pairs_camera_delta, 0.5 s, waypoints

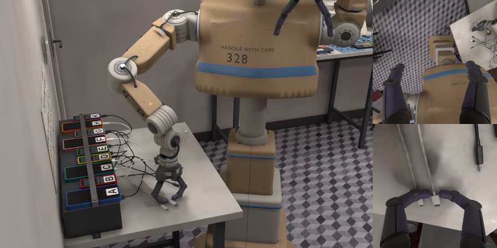R -55 259 1444, 1 92 40, 86 -21 46, 14, tips 0 -16 130, 0 15 131. L 333 -264 1229, 2 90 44, -99 -5 14, 126, tips 0 75 146, 0 -74 147. Base. Camera 870, -2 -90 -44

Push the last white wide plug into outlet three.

R: position x=+0 y=+1 z=+1 rotation rx=-0.1 ry=+0.0 rz=+0.0 grip=-10 thumb thumb_x=+0 thumb_y=+5 thumb_z=+0 index index_x=+0 index_y=-5 index_z=+0 | L: position x=+0 y=+0 z=+0 rotation rx=+0.0 ry=+0.0 rz=+0.1 | base forward=+0 left=+0 turn_left=+0.0
